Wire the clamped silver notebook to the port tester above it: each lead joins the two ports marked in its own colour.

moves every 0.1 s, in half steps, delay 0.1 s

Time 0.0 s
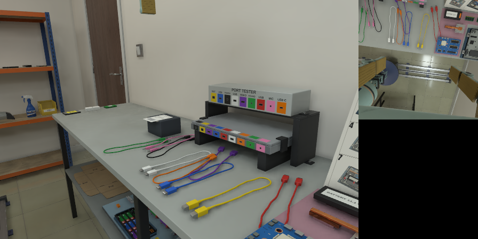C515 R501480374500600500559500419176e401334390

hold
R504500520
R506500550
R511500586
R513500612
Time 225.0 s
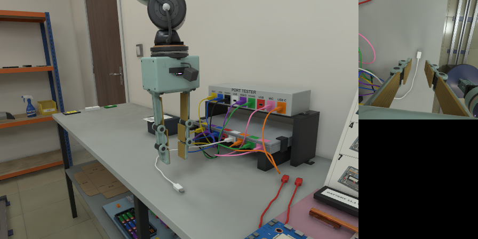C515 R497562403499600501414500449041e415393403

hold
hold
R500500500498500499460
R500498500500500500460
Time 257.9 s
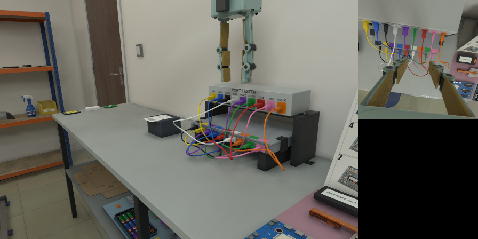C515 R538512436503600501559499420081e420398418

R431456463499500506540
R457474479497500505540
R482490491497500505540
R496498498498500504540
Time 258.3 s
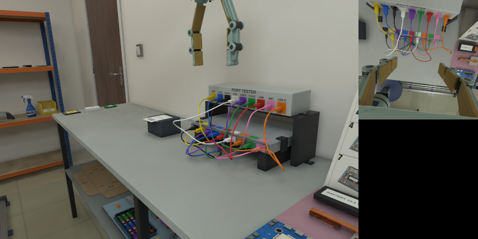C515 R525503429502600500559499420145e410390415

R503504499498500504531
hold
hold
hold
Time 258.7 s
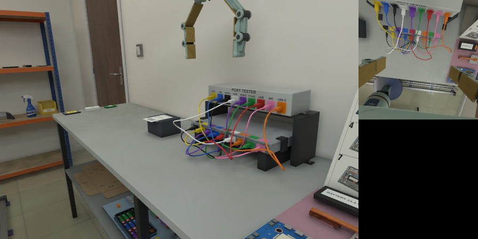C515 R525504429500600500559500420176e411391415

hold
hold
hold
hold
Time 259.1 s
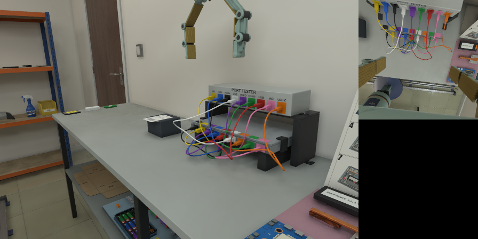C515 R525504429500600500559500420176e411391415

hold
hold
hold
hold
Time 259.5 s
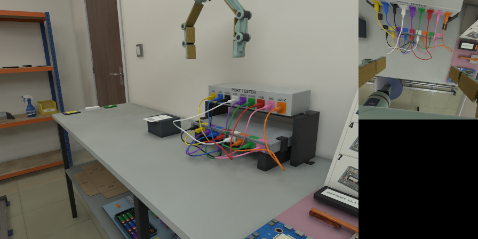C515 R525504429500600500559500420176e411391415

done
